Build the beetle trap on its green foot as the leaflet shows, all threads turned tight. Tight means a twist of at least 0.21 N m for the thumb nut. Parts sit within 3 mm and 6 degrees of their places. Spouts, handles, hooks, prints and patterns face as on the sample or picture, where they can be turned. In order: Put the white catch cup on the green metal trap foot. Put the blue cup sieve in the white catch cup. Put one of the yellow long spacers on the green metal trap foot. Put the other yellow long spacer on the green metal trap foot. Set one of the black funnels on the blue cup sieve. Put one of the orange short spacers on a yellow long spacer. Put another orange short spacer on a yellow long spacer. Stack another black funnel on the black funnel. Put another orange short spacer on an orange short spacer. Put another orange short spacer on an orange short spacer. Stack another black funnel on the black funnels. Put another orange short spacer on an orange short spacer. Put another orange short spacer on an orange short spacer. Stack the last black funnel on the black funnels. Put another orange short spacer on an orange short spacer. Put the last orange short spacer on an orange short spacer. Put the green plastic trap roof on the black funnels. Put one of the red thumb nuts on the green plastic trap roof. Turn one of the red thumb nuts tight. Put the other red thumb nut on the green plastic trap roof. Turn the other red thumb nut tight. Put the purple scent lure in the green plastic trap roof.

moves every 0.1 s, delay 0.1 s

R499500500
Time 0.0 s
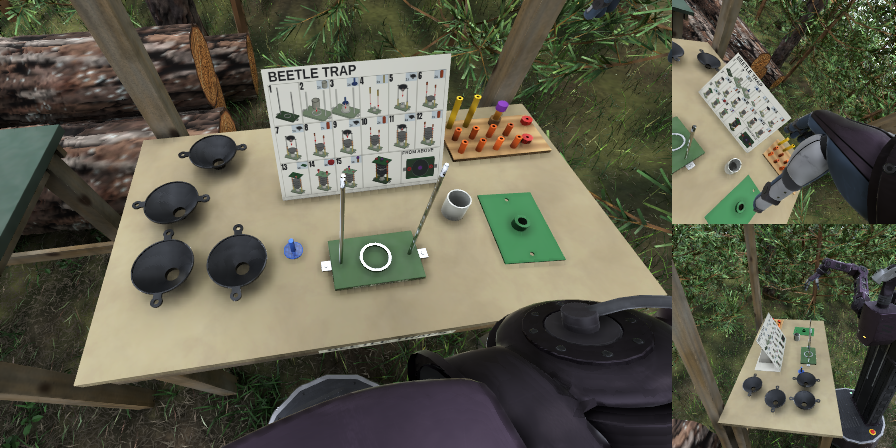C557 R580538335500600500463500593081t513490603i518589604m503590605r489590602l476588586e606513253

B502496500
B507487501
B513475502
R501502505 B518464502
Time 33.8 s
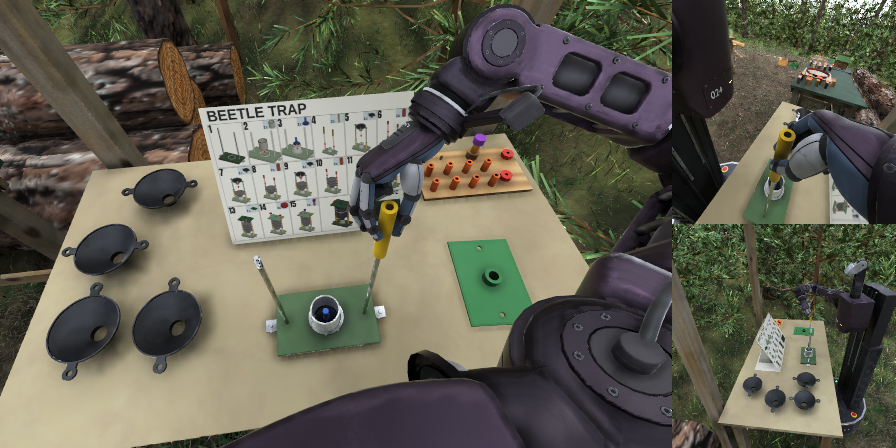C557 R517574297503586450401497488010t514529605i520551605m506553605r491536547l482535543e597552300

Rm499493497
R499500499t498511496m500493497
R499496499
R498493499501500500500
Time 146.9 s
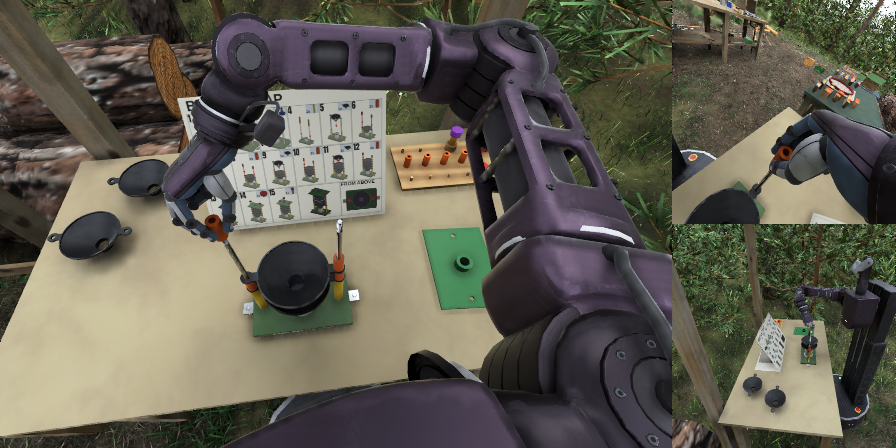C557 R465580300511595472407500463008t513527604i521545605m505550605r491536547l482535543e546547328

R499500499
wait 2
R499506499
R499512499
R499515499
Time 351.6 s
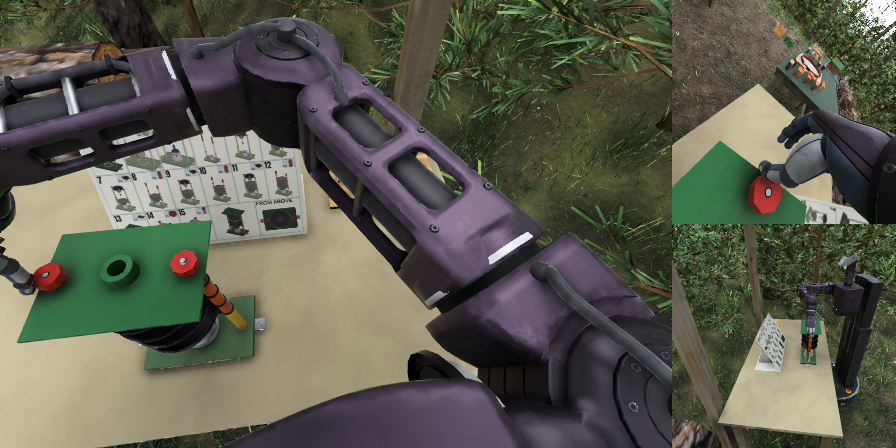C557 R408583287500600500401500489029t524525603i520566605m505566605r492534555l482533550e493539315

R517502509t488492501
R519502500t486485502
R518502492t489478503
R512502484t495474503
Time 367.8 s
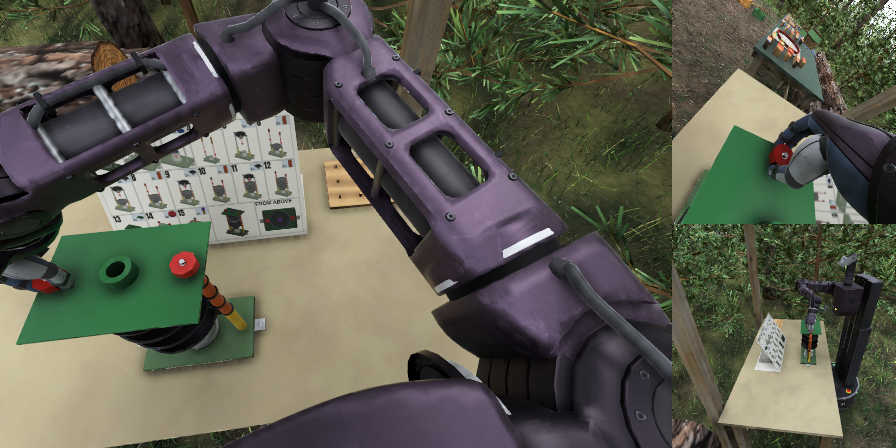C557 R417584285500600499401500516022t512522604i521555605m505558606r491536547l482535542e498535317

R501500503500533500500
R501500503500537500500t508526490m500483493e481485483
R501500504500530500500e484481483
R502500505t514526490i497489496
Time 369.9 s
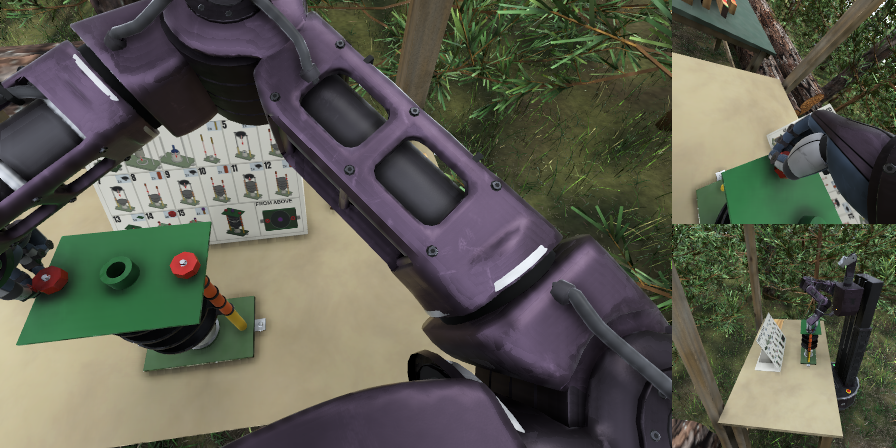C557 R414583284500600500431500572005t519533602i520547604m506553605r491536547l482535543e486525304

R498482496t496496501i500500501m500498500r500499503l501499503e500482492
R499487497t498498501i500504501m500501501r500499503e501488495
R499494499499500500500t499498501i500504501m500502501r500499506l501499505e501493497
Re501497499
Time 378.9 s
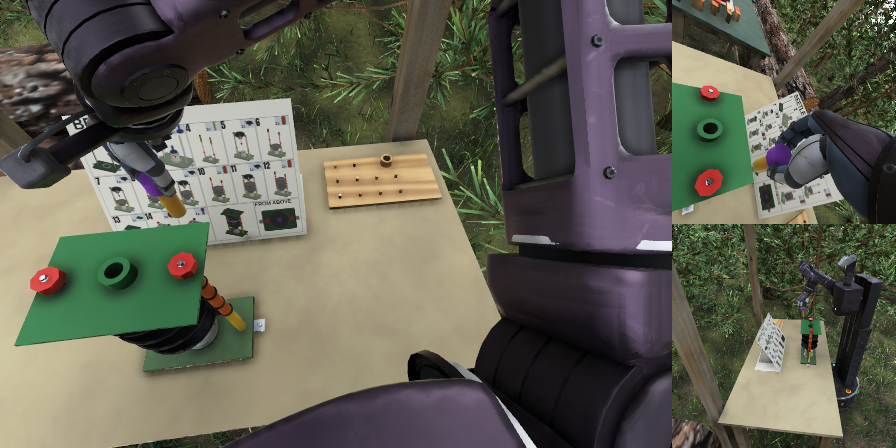C557 R449561301500600500417500556022t513521604i520556605m505555605r492535548l482534544e529505315

R462505458500484500500e458501492
R473509469500488501500e469504494
R483508480500493501500
R493504490499496501500
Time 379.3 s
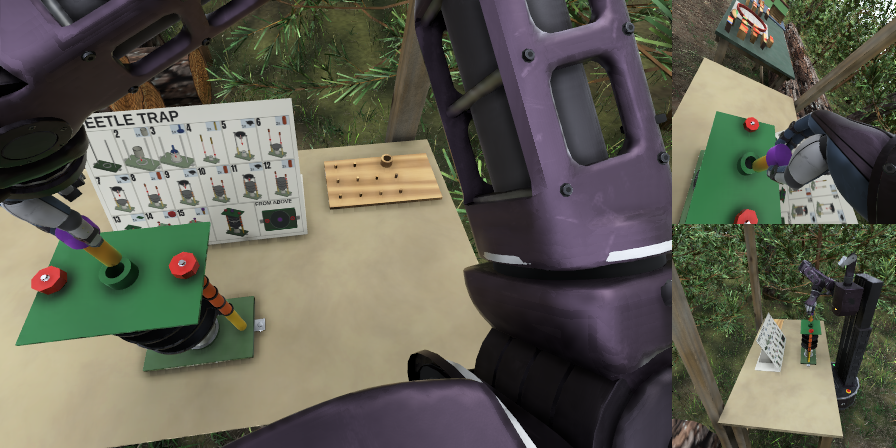C557 R437563288500600500409500541022t513521604i520556605m505555605r492535548l482534544e516506313

hold
hold
hold
R499500499
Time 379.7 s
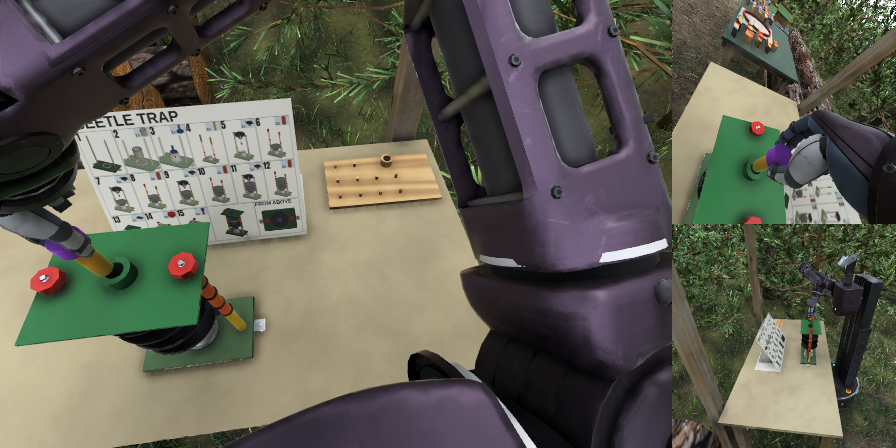C557 R437563287500600500408500540022t513521604i520556605m505555605r492535548l482534544e516506313

R499502500
R499504502501500499500
R499505503
R498505503
R498505503
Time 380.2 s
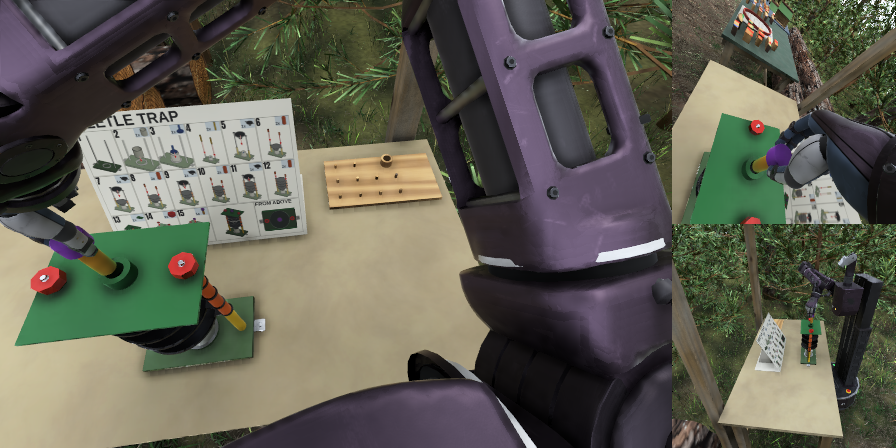C557 R437565288501600500408500540022t513521604i520556605m505555605r492535548l482534544e515507313

R499506501
R500508500
R500513499
R500519499
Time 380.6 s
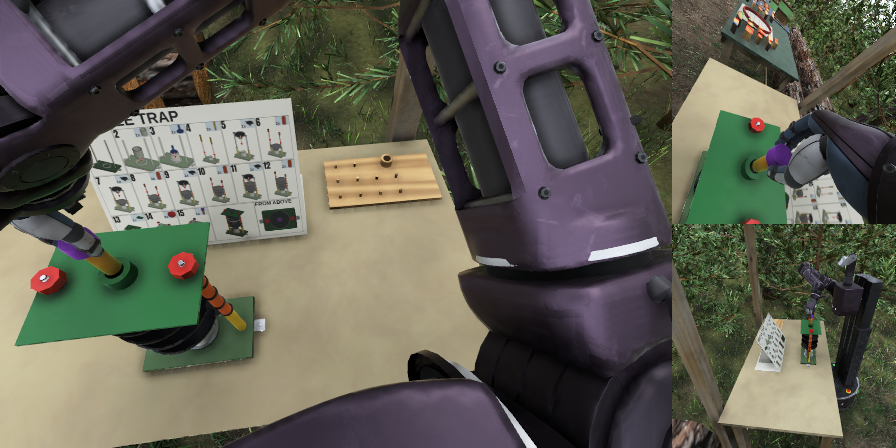C557 R436568289501600500408500540022t513521604i520556605m505555605r492535548l482534544e514509314

R500525499
R499525499
R499523499
R500515499
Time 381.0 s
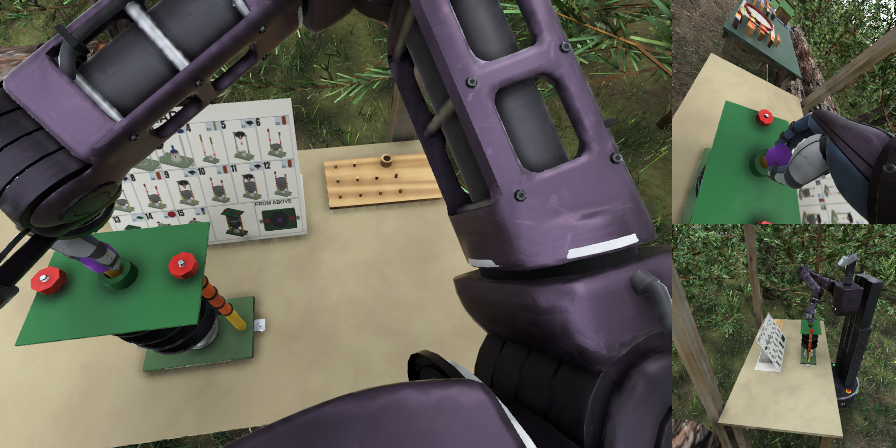C557 R436577289501600500408500540022t513521604i520556605m505555605r492535548l482534544e511515316

R500508499
R500502500
hold
hold
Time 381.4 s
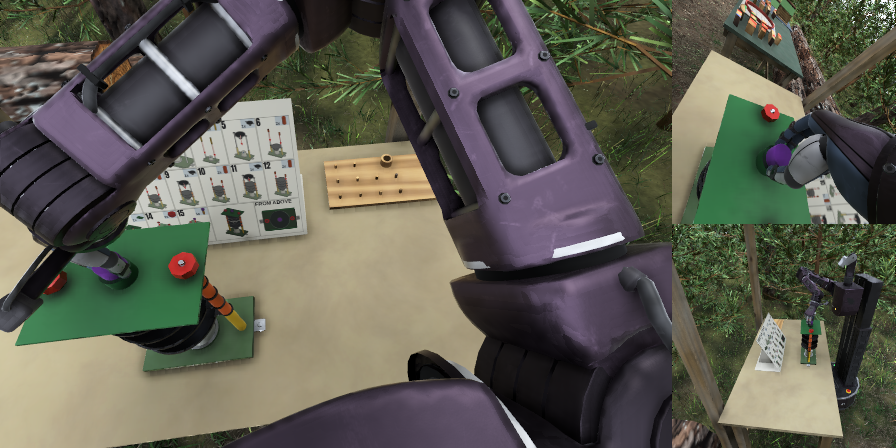C557 R436580289500600501408500540022t513520604i520556605m505555605r492535548l482534544e511516317

Rt501512497i499494499m500494498
Rt499500500i500500501m500499500
Rt500498500i500502500m500502500
Rt500496499i500504499m500504500
Rt500492499i500511499m500512500r500500502l500500501
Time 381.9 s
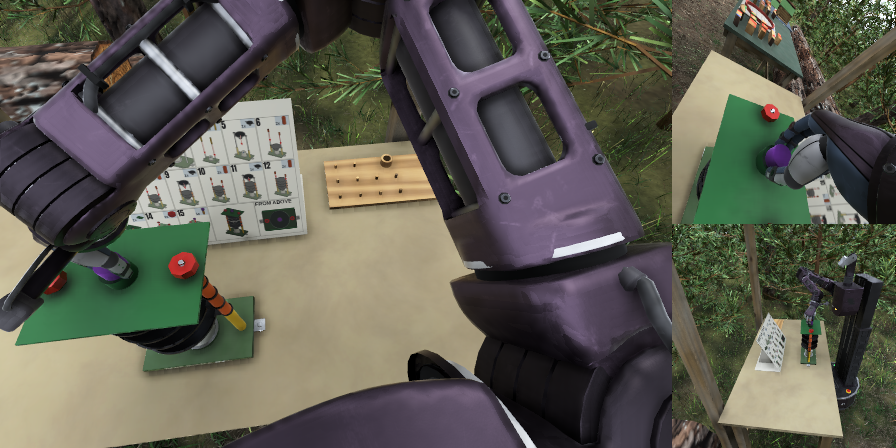C557 R436580289500600501408500540026t513518605i520557606m505556604r492535548l482534544e511516317

Rt500482499i500519499m500524500r500499503l500499503
Rt500486500i500515500m500520500
Rt500492500m500510500r500499505l501498503
Rl501499502
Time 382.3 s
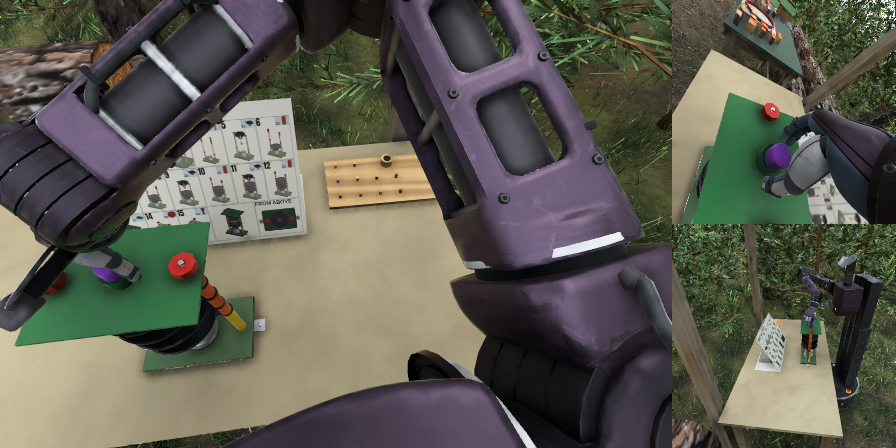C557 R436580289501600500408500540060t513503604i520574605m505577605r492534551l482533546e511516317

Rr500501503l500499502
Rm500499500r500500502
Rl500500501
hold
Rl500501501
R500496499
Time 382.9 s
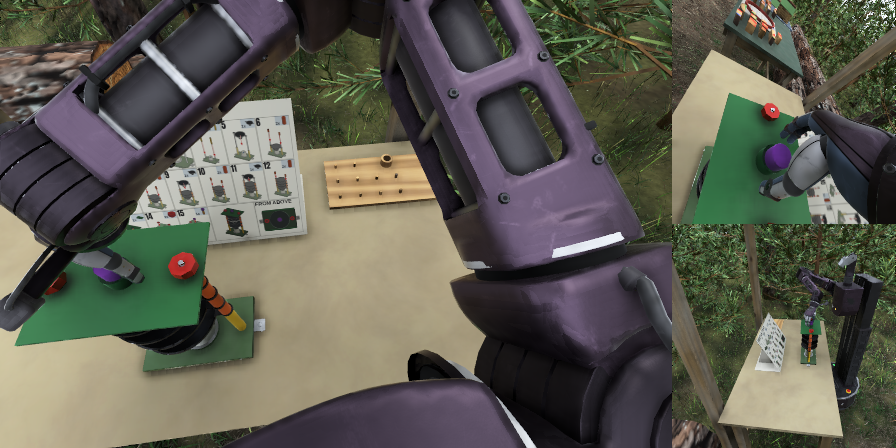C557 R436580289501600500408500540061t513503604i520575605m505576605r492533555l482532549e511516317

R500489499e503490496
R500480496l500500501
R501472491
R502468483
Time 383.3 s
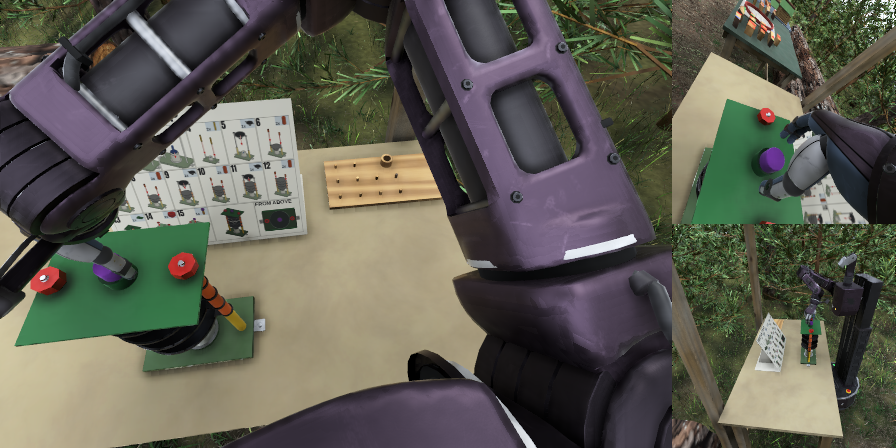C557 R436573287500600500408500540061t513503604i520575605m505576605r492533555l482533550e512511315

R503468473
R503474470
R502482476
R501490486
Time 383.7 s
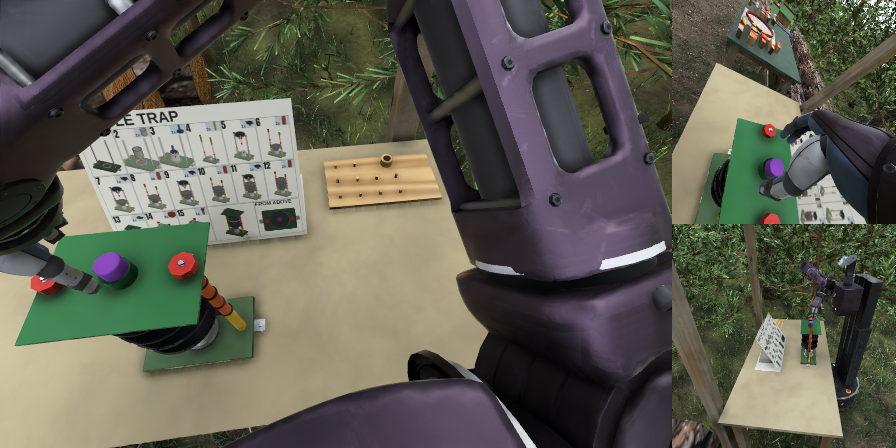C557 R438562278500600501408500540061t513503604i520575605m505576605r492533555l482533550e512503310

R500496494
hold
hold
hold
hold
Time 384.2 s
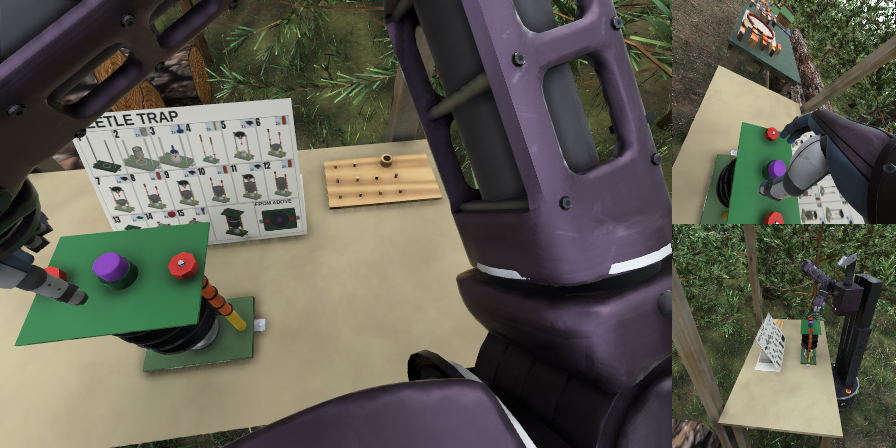C557 R438561276501600500408500540061t513503604i520575605m505576605r492533555l482533550e511503309

hold
R500501500
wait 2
R500500499
hold
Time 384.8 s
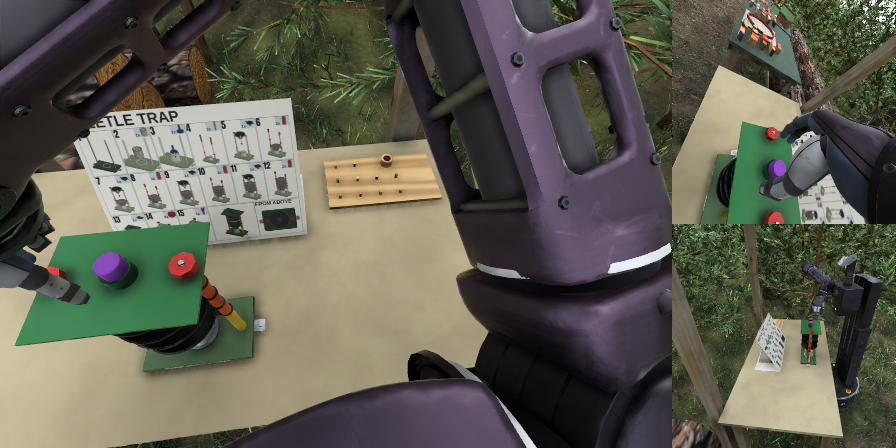C557 R438562276501600500408500540061t513503604i520575605m505576605r492533555l482533550e511503309

hold
hold
hold
hold
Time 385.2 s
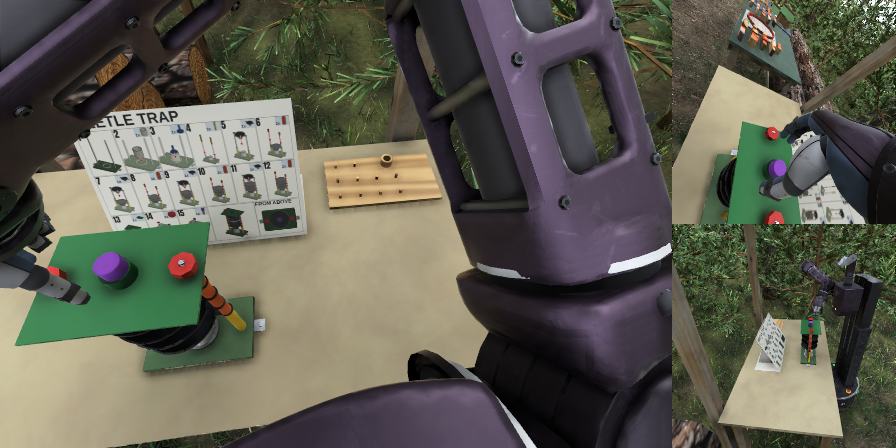C557 R438562276501600500408500540061t513503604i520575605m505576605r492533555l482533550e511503309

hold
hold
hold
hold
